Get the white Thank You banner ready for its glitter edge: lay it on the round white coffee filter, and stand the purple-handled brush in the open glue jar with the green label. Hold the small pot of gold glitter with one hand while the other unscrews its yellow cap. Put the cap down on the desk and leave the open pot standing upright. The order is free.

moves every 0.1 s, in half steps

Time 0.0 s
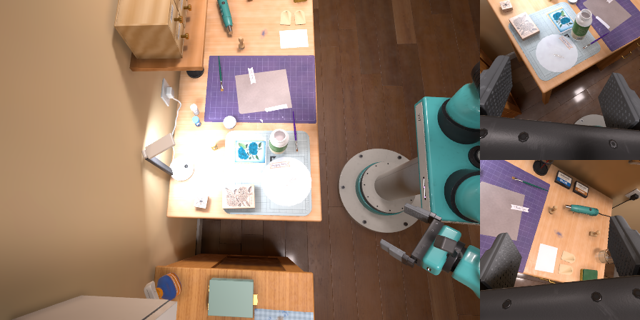C575 R554659427416554509472444578094 L578675253433551554564504576094

R500500500500500500460 L500500500500500500462
R496508499498502499460 L496502499
R489520499493506496460 L490504494
R481536499486512493460 L483504492500498500500
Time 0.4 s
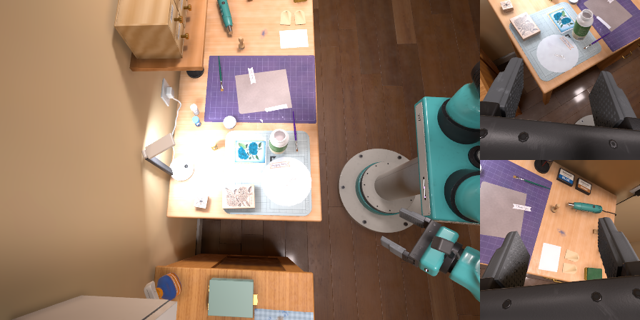C575 R552662426418556510474448581070 L577675252433551554564504577067

R472552497481518491462 L481506491
R466564497477522490500 L474508488500496500500
R464568497476526488500 L467510486
R464570497476526488500 L460512484502496499500
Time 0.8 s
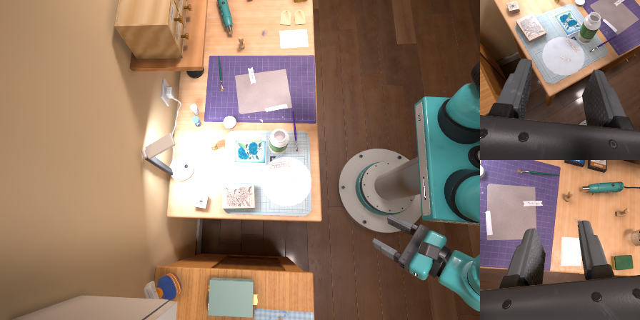C575 R545676426425565513485465593036 L571677250431551552562504578056

R464570495478526487500 L456516481502494499500
R467568499478528489500 L455514479
R464570497478530489500 L453514479500496500500
R466566497481530491500 L456514481500494500500
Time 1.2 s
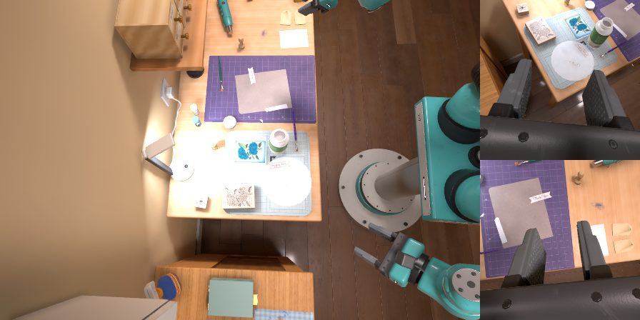C575 R537691425434573516504482598036 L561680245430550550559503580056

R464570495480530489500 L453514479500494500500
R464570497481530491500 L455514479502494501500
R464568497483530490500 L455514479502494501500
R464568497485532490500 L453514479500494500500
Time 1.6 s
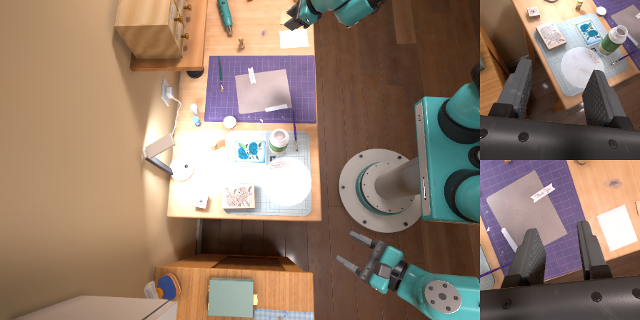C575 R529706424444581519526494597036 L550683241427550548556503583056

R465568495485532491500 L453514479500496500500
R466566497485532491500 L455514479502496501500
R464568497485534491500 L455514479502494501500
R464568497488534493500 L456514481500494500500
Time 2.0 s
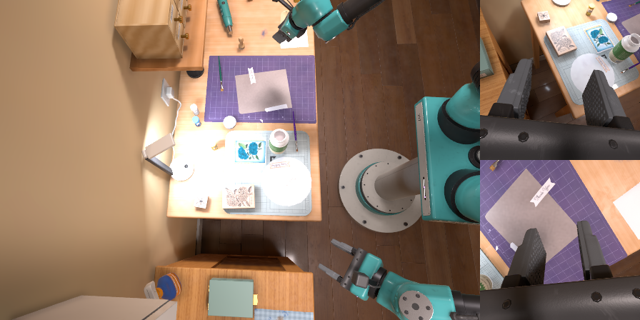C575 R521721423455587523549503587036 L540686236426549545553502585056

R466568497490534492500 L456514481500494500500
R466568497490534492500 L453514479
R464568497492534492500 L455514479502496501500
R464566497494536493500 L455514479502494501500
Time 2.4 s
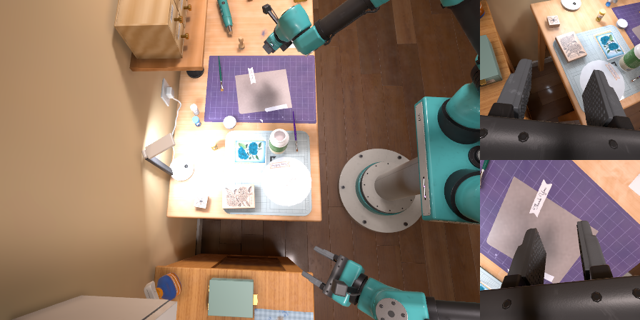C575 R513736423467591526570505571036 L530690231424548543550501587056

R465568495494536493500 L453514479502494501500
R466568497494536493500 L456514481500494500500
R466566497495536495500 L455514479500494500500
R464568495497536495500 L456514481
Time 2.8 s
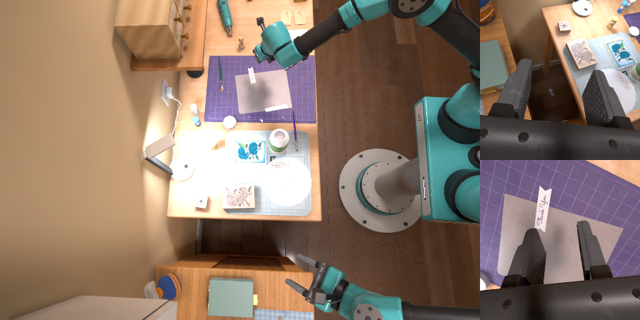C575 R506751422479593530588504548036 L520693227422548540546501589056

R464568495498536494500 L460512482502496501500
R466566497499536496500 L467508486
R466566497501536496500 L472508489501496502500
R472552497501530496500 L481506491
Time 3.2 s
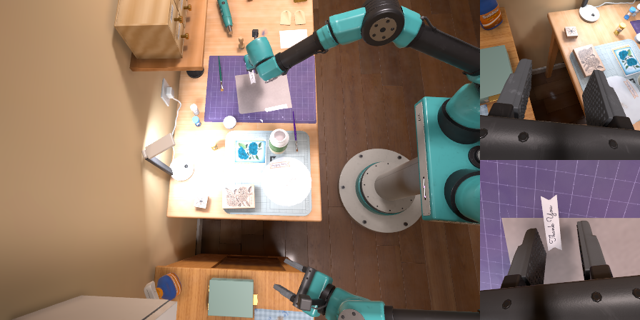C575 R498765421492594533597501523036 L513695224421547539544500590056

R479538497501520498500 L483506492500498500500
R488522501502512499500 L488502495
hold
R500500500
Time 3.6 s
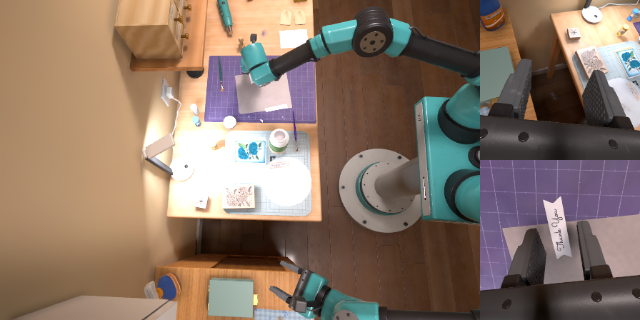C575 R496769421495594534599500516036 L511695223421547538544500590056

hold
R500500500500500500494
R497508503
R494522508500498500500
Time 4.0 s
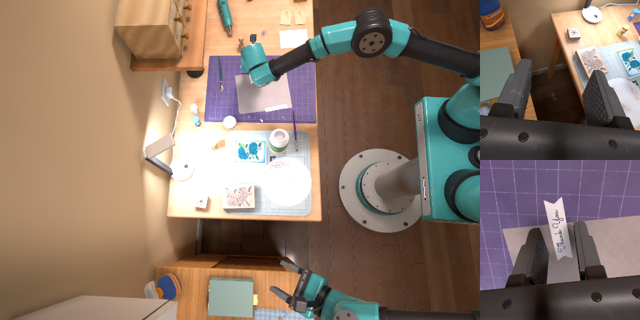C575 R496771421495594534599500516030 L511695223421547538544500590056

R493530512500496500500
R493534514
R495532512
R498522507
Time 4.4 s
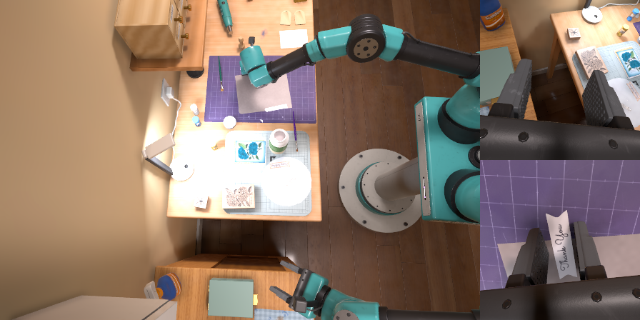C575 R494777424494594534598500517030 L511695223421547538544500590056

R499514504
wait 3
R500502500
R500500500
hold
R500500500500500500490
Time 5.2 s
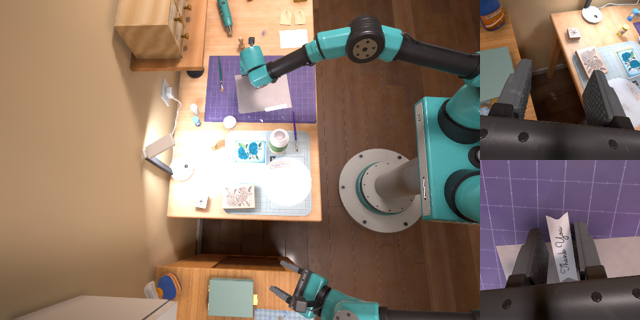C575 R494778424494594534598500517030 L511695223421547538544500590056

hold
hold
R500500500500500500497
hold
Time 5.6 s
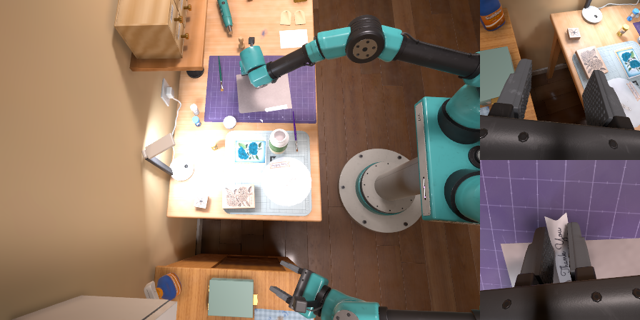C575 R494778424494594534598500517018 L511695223421547538544500590056

hold
R500498500
R500488500
R500476500
R500470500
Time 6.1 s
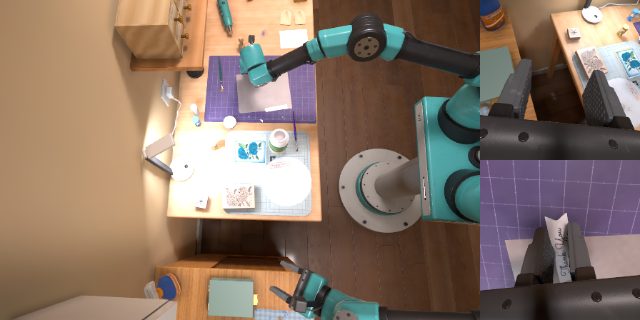C575 R494774424494594534598500517018 L511695223421547538544500590056

R500474500
R500484500
hold
hold
hold
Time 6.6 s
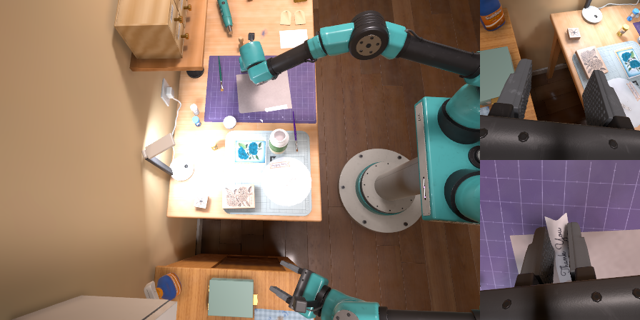C575 R494771424494594534598500517018 L511695223421547538544500590056

R501488489498494501500
R505470474496488501500
R509448456495480503500
R509434442495472503500
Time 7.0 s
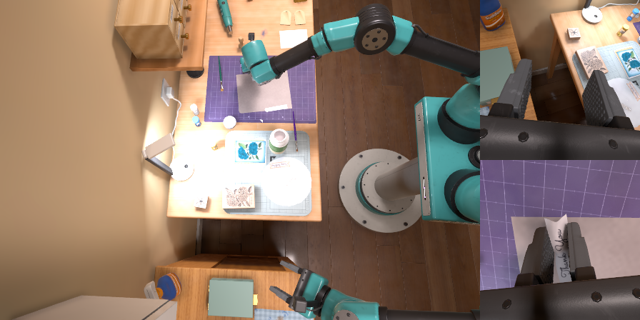C575 R495765419490595531596502526018 L511695223421547538544500590056

R513426432493468504500
R515426426493466504500
R516432421495466503500
R517436415497466503500
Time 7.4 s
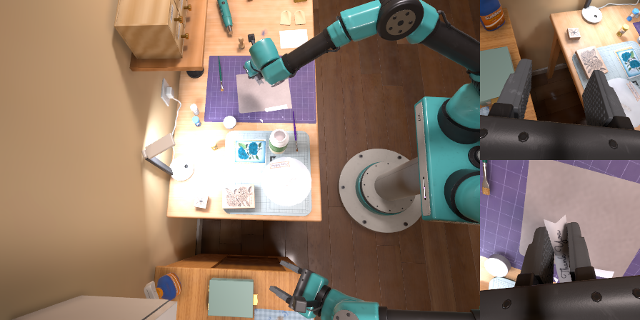C575 R499749403480595523587506550018 L511695223421547539544500590056

R518444412497466503500
R519450408497466503500
R520458406498468501500
R521464401500468500500
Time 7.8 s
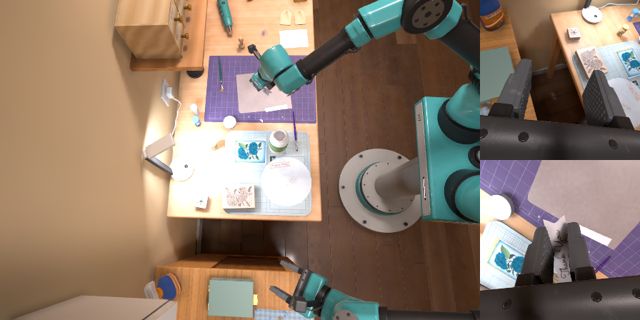C575 R503738382473595516571509570018 L511695223421547538544500590056

R521472401500468500500
R523474399499468498500
R523482399499470498500
R522488397499470498500
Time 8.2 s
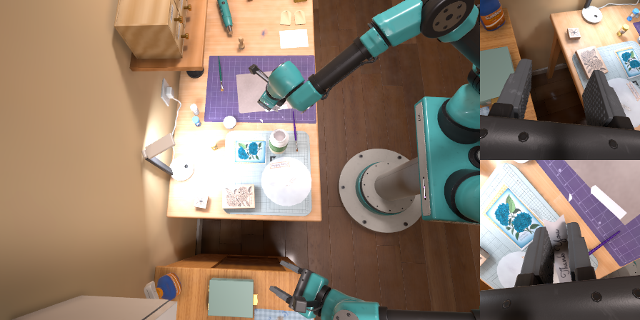C575 R508733360471595509552508585018 L511695223421547538544500590056

R524492396501470498500
R525496398501470498500
R524500394501470498500
R526504394501472496500
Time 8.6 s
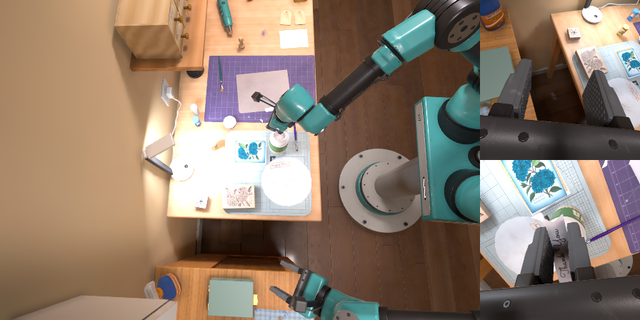C575 R514731337471596504532506595018 L511695223421547538544500590056

R526510396501470496500
R525512398501468498500
R523518399502468499500
R523526401502468499500
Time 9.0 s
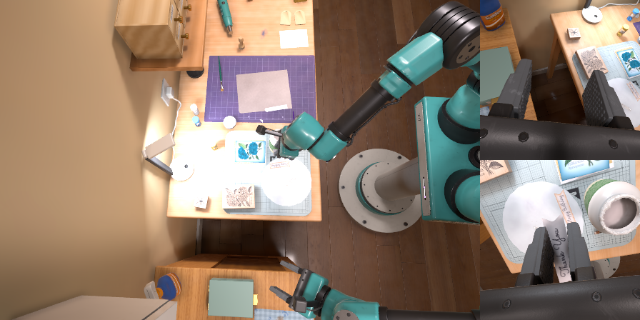C575 R520734315472596499509504600018 L511695223421547538544500590056

R522538405501466502500
R519552414501464502500
R515570434501466504500
R512588451500468506500
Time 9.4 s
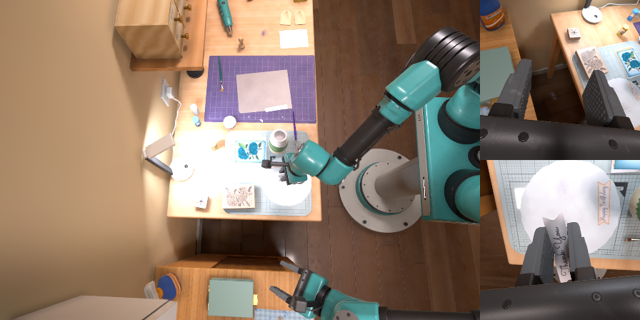C575 R524746296472596493482502598018 L511695223421547538544500590056

R507598471500470506500
R502600485500472506500
R502596493500476506500
R503580495499482504500
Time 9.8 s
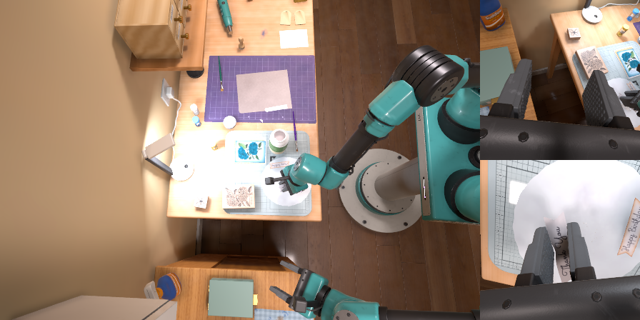C575 R525765291470595488464500593018 L511695223421547538544500590056

R501558498499490502500
R498534501
R500516500
hold
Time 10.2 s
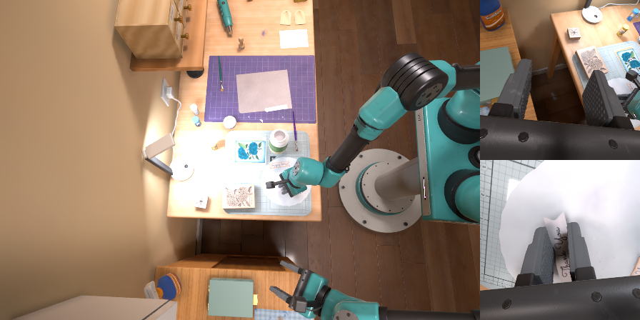C575 R525776291469594485458500591018 L511695223421547538544500590056

hold
hold
hold
R500500500500500500514
hold
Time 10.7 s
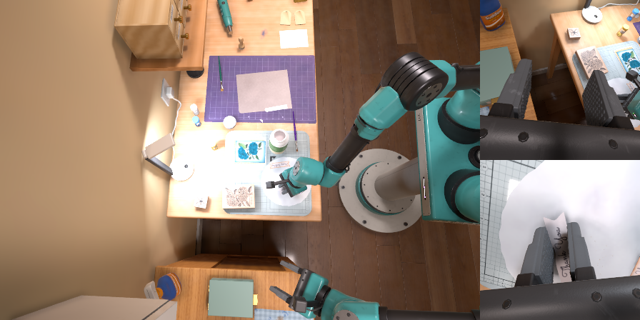C575 R525776291469594485458500591022 L511695223421547538544500590056

hold
hold
R501498502
R503490503
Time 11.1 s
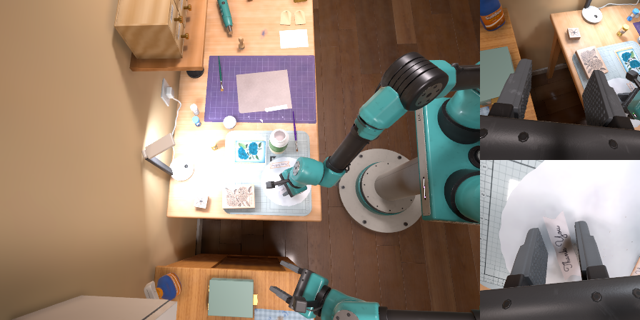C575 R525776291469594485458500591032 L511695223421547538544500590056

R507478504
R512462505
R514452507
R514456507
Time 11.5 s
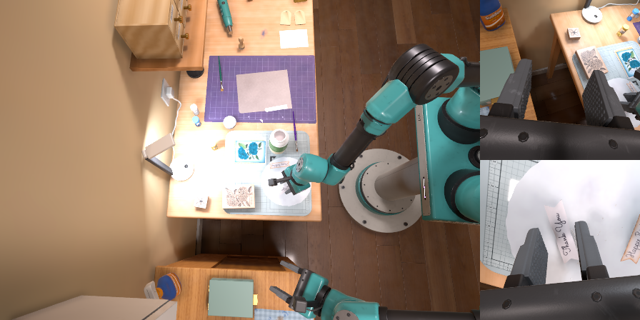C575 R527768292469594485458500591032 L511695223421547538544500590056

R511470503
R507486502
hold
hold
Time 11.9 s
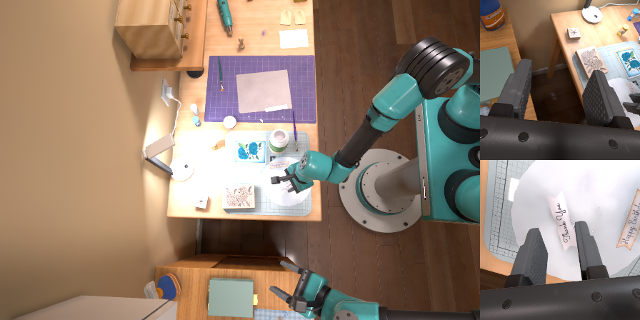C575 R529764293469594485458500591032 L511695223421547538544500590056

hold
hold
hold
hold
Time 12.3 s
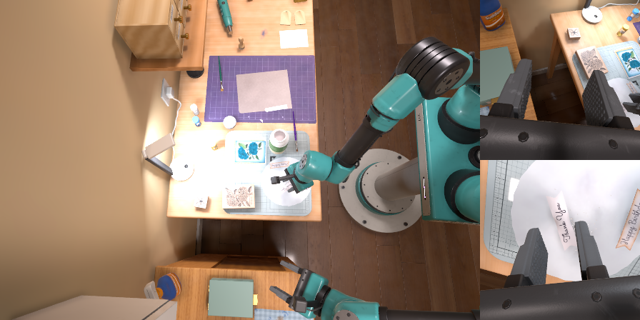C575 R529764293469594485458500591032 L511695223421547538544500590056

hold
hold
hold
hold
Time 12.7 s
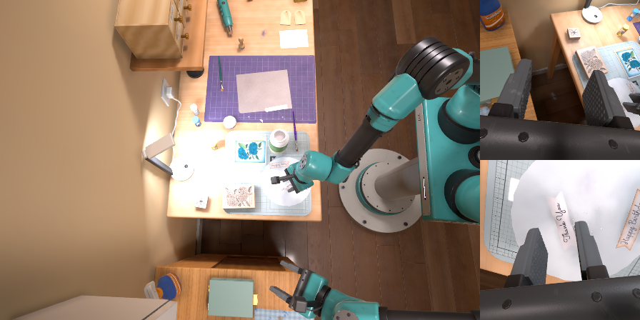C575 R529764293469594485458500591032 L511695223421547538544500590056

hold
hold
hold
hold
